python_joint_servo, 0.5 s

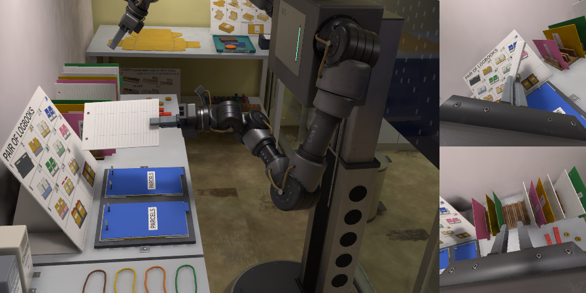R joints 125 38 -125 111 -61 -12 -15, 620 -309 1172, 57 -6 -82, -12 -99 0, 20. L joints 15 9 -65 123 67 -35 -72, 519 57 1051, 98 -16 -10, -17 -59 -79, 2. Torso joints 826. Base. Camera 613 1293 1616, -20 -87 -46, -98 20 5
right.servo_j([2.187, 0.670, -2.178, 1.930, -1.061, -0.215, -0.257])
right.gripper.move(0.020)
left.servo_j([0.253, 0.157, -1.139, 2.143, 1.173, -0.613, -1.263])
left.gripper.move(0.002)
torso.move(0.826)
base.move(0.000, 0.000, 0.000)

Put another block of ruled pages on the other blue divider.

right.servo_j([2.042, 0.877, -2.160, 1.839, -0.941, -0.280, -0.601])
left.servo_j([0.155, 0.457, -1.164, 2.180, 1.145, -0.493, -1.332])
left.gripper.move(0.000)
base.move(0.000, 0.000, -0.001)
